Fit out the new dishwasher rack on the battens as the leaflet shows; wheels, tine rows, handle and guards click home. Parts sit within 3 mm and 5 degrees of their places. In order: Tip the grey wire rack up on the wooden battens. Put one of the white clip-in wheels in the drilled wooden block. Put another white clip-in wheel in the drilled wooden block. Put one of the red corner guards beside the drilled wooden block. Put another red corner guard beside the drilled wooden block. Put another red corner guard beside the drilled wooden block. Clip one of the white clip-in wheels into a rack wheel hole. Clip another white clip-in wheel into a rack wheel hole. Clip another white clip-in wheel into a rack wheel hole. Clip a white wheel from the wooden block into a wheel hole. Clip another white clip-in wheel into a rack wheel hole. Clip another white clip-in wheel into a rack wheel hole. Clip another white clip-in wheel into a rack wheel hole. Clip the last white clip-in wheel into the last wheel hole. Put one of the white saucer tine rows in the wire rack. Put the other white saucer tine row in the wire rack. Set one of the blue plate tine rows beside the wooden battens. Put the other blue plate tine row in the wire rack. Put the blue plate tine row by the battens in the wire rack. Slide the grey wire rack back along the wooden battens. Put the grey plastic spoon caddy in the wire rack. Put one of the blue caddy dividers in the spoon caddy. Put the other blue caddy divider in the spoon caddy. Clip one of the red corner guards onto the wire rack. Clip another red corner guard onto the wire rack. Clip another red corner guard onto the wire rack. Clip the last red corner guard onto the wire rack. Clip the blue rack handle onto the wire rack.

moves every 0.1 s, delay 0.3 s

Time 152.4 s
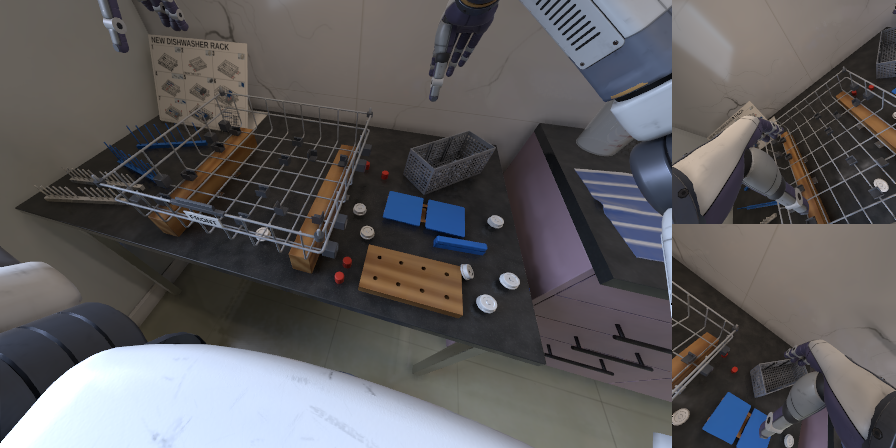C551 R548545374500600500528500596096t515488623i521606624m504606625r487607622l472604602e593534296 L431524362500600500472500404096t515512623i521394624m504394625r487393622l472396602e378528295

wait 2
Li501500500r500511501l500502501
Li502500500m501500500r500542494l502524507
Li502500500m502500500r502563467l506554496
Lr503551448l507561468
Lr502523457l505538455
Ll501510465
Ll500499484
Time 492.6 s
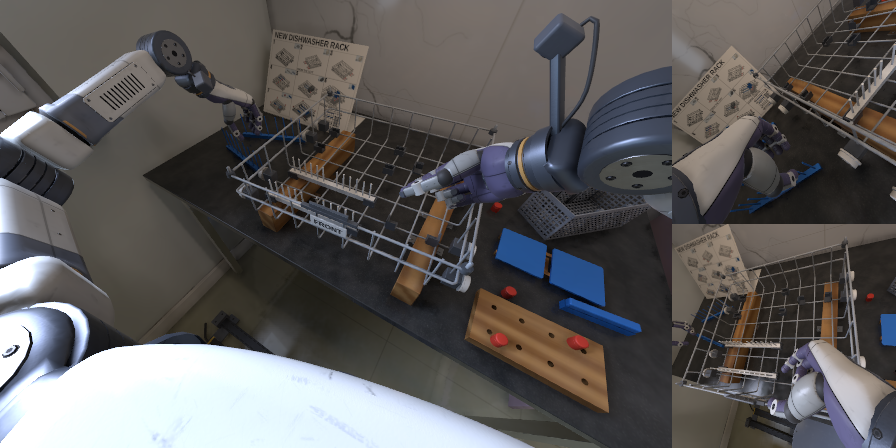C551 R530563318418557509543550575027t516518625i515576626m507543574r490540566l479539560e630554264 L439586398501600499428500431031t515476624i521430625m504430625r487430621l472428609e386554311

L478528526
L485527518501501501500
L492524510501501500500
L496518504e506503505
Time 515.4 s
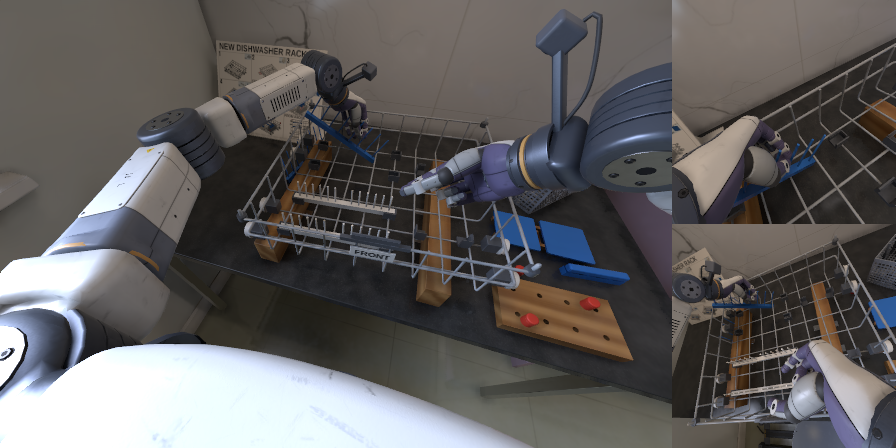C551 R530562319418557509543550576027t516518625i515576626m507543574r490540566l479539560e630553265 L519594409530594482463494407000t512456621i520448624m505447624r487448620l472448609e436557338

L504518499494503489500
hold
hold
hold
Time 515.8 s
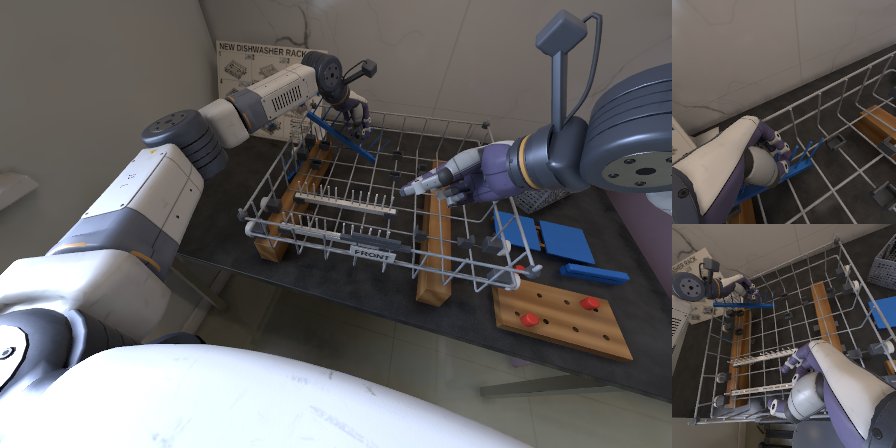C551 R530562319418557509543550576027t516518625i515576626m507543574r490540566l479539560e630553265 L521593408534592480463493407000t510457621i520448624m504447624r487448620l472448609e438557338

hold
hold
hold
hold
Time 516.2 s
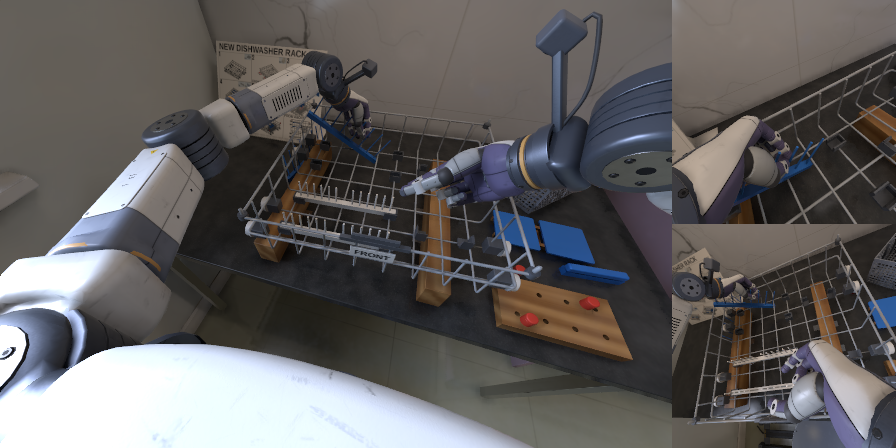C551 R530562319418557509543550576027t516518625i515576626m507543574r490540566l479539560e630553265 L521593408534592480462493408000t510457621i520449624m504447624r487448620l473449609e438557338

hold
hold
hold
hold
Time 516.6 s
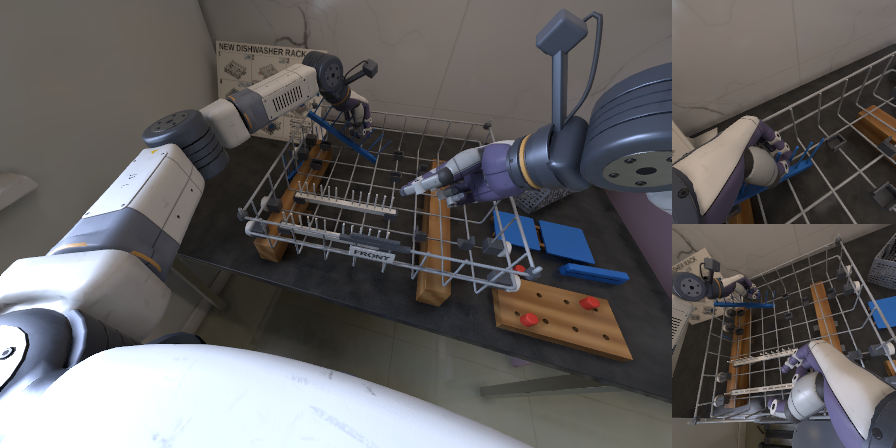C551 R530562319418557509543550576027t516518625i515576626m507543574r490540566l479539560e629553265 L521593408534592480462493408000t510457621i520449624m504447624r487448620l473449609e438557338

hold
hold
hold
hold
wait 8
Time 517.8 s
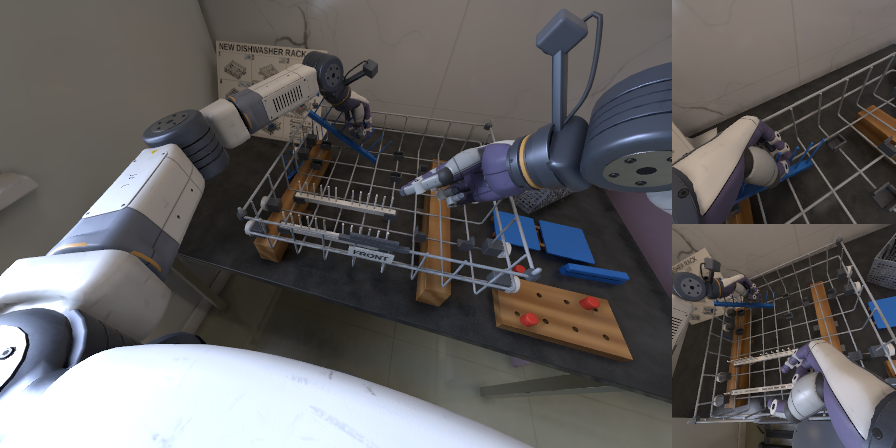C551 R530562319418557509543550576027t516518625i515576626m507543574r490540566l479539560e629553265 L522593408534592479462493408000t510457621i520449624m504447624r487448620l473449609e438557338

hold
hold
hold
hold
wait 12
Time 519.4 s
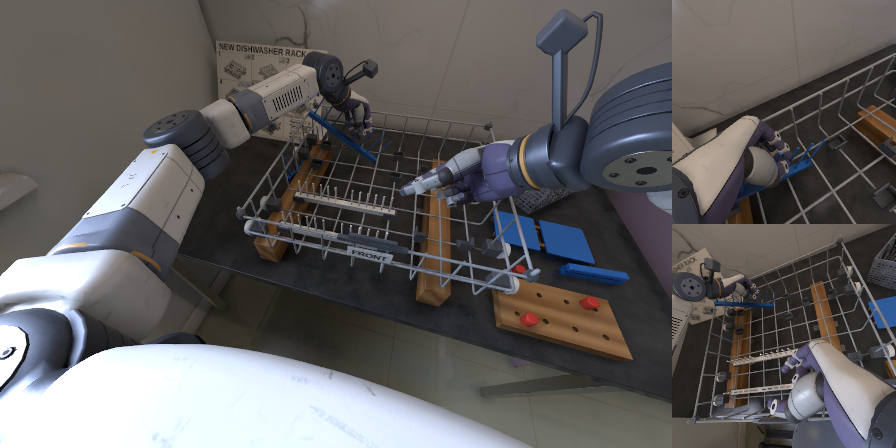C551 R530562319418557509543550576027t516518625i515576626m507543574r490540566l479539560e629553265 L522593408534592479462493408000t510457621i520449624m504447624r487448620l473449609e438558338

hold
hold
hold
hold
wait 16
